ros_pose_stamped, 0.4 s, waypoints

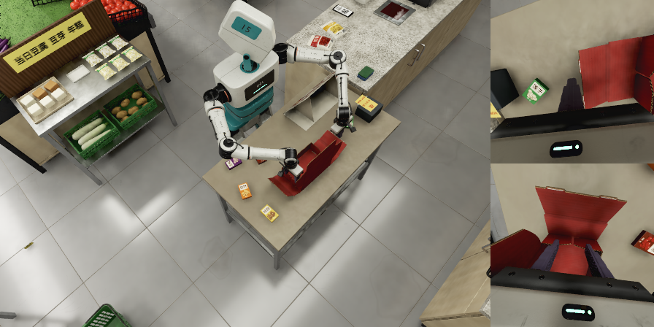R 543 -133 80, 1 10 -100, -100 -2 -1, 66. L 529 274 56, -1 17 -99, 3 -99 -17, 0. Base. Camera 1043 -735 1664, -41 26 -88, 64 76 -8
right_pose: {position: {x: 0.5426, y: -0.1332, z: 0.0802}, orientation: {x: -0.714, y: 0.699, z: 0.032, w: 0.036}}
right_gripper: {position: 0.0660}
left_pose: {position: {x: 0.5295, y: 0.2738, z: 0.0558}, orientation: {x: -0.996, y: -0.014, z: 0.005, w: 0.083}}
left_gripper: {position: 0.0000}
base: {forward: 0.0000, left: 0.0000, turn_left: 0.000}

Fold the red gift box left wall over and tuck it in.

right_pose: {position: {x: 0.5419, y: -0.1347, z: 0.0705}, orientation: {x: -0.714, y: 0.698, z: 0.032, w: 0.032}}
right_gripper: {position: 0.0663}
left_pose: {position: {x: 0.5311, y: 0.2473, z: 0.0681}, orientation: {x: -0.998, y: -0.014, z: -0.001, w: 0.062}}
base: {forward: 0.0001, left: 0.0000, turn_left: 0.000}
